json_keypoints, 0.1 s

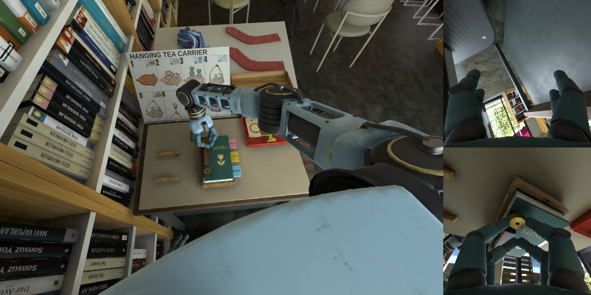R 487 -158 878, -34 -4 -94, 11 -99 1, 20, tips 18 -17 131, 19 19 131, -19 7 127, -19 -5 127. L 184 86 649, 24 -71 -66, 88 -12 46, 112, tips 19 66 131, 19 -66 131, -19 -66 131, -19 66 131. Base. Head -27 60. Camera 112 -30 1529, 44 -23 -87, -46 -89 0
{"right": {"points": [527.4, -153.1, 991.0, 484.6, -138.7, 878.0, 489.1, -178.3, 878.3], "thumb": [18.1, -17.3, 130.5], "index": [18.6, 18.7, 131.0], "middle": [-18.6, 6.7, 127.0], "ring": [-18.6, -5.2, 126.9]}, "left": {"points": [154.5, 171.6, 728.3, 241.9, 78.3, 679.3, 125.8, 94.1, 619.2], "thumb": [18.6, 66.1, 131.0], "index": [18.6, -66.1, 131.0], "middle": [-18.6, -66.2, 131.0], "ring": [-18.6, 66.1, 131.0]}, "base": [0.0, 0.0, 0.000], "head": [-0.475, 1.051]}

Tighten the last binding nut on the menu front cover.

{"right": {"points": [525.9, -167.5, 991.3, 494.3, -138.8, 878.5, 483.4, -161.6, 878.5], "thumb": [18.4, -5.5, 126.2], "index": [18.1, -1.9, 123.0], "middle": [-18.6, 0.0, 123.3], "ring": [-18.6, 1.5, 123.5]}, "left": {"points": [154.3, 171.3, 728.4, 241.7, 78.0, 679.4, 125.7, 93.8, 619.2]}, "base": [0.0, 0.1, 0.000], "head": [-0.474, 1.049]}
